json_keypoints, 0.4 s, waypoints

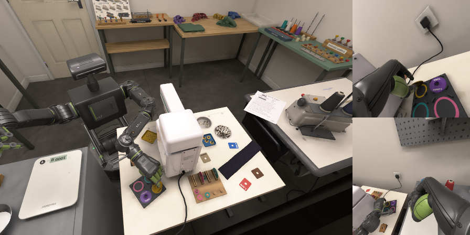R 519 -291 1139, 26 67 -69, 94 -35 2, 0, tips 21 44 80, 17 48 125, 6 44 74, -10 40 66, -22 39 60. L 714 -2 815, 49 12 -87, -84 -21 -50, 5, tips 15 -33 124, 15 -61 125, 7 -44 66, -10 -42 59, -22 -41 54. Base. Camera 953 -113 1515, -52 44 -73, 61 79 4
{"right": {"points": [487.9, -371.8, 1221.9, 510.1, -287.8, 1138.6, 528.8, -294.7, 1139.0], "thumb": [21.0, 44.3, 80.2], "index": [17.4, 48.1, 124.6], "middle": [6.0, 43.6, 74.5], "ring": [-10.1, 40.3, 66.3], "little": [-22.4, 38.6, 59.6]}, "left": {"points": [655.3, -16.6, 918.9, 703.3, -4.5, 808.8, 724.0, 0.8, 821.2], "thumb": [15.1, -33.1, 124.2], "index": [15.5, -61.1, 125.3], "middle": [6.5, -44.4, 65.8], "ring": [-10.0, -41.9, 59.2], "little": [-21.9, -41.0, 54.0]}, "base": [0.0, 0.0, 0.000]}

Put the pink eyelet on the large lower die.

{"right": {"points": [488.0, -372.1, 1221.7, 510.2, -288.0, 1138.4, 528.9, -294.9, 1138.8], "thumb": [20.5, 44.3, 80.4], "index": [17.4, 48.0, 125.0], "middle": [6.1, 43.3, 75.3], "little": [-22.4, 38.6, 59.5]}, "left": {"points": [651.5, -17.2, 918.5, 698.5, -5.3, 807.9, 721.1, 0.5, 821.5], "thumb": [15.1, -30.7, 124.0], "index": [15.8, -61.8, 125.9], "middle": [6.5, -43.4, 71.8], "ring": [-10.0, -39.9, 65.3], "little": [-20.8, -39.5, 59.1]}, "base": [0.0, 0.1, 0.000]}
